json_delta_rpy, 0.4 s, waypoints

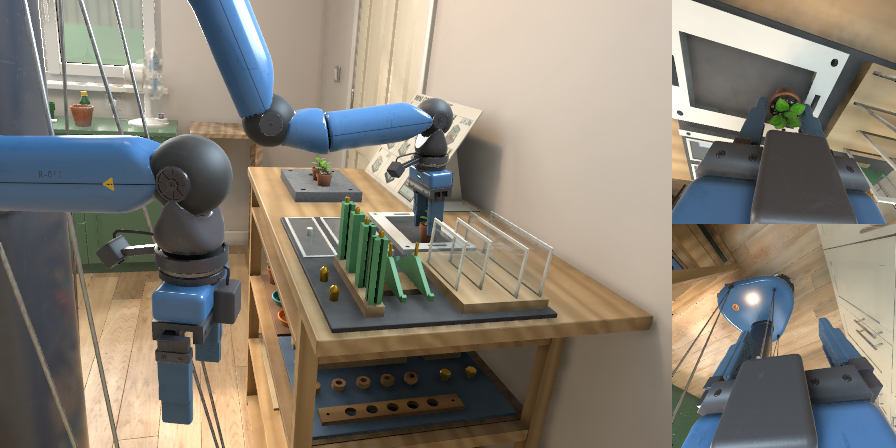R 225 -235 45, 0 0 -100, 0 -100 0, 94. L 540 340 50, 8 3 -100, 38 -92 0, 47. Base. Camera 374 -694 393, -2 94 -33, 100 5 8

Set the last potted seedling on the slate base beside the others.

{"right": {"position": {"x": 0.1, "y": -0.2, "z": -0.1}}, "left": {"position": {"x": 0.0, "y": 0.0, "z": 6.0}, "grip": 0.43}, "base": {"forward": 0.2, "left": -0.4, "turn_left": 0.0}}
